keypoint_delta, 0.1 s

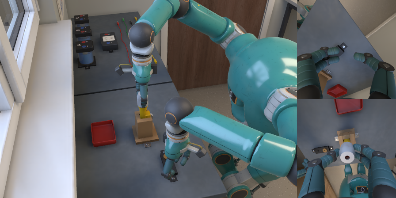R -29 606 757, -1 100 0, -10 -1 99, 28, tips 0 -23 145, 12 23 146, -12 22 146. L 71 702 541, 1 100 3, -54 3 -84, 31, tips 0 25 130, 12 -23 131, -12 -24 131. Base. Camera 779, -1 63 78, 100 2 0

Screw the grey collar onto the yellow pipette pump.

R500499500502501496498501504t500498500i500502500m500502500 L500500500t500500500i500500500m500500500 B500500500
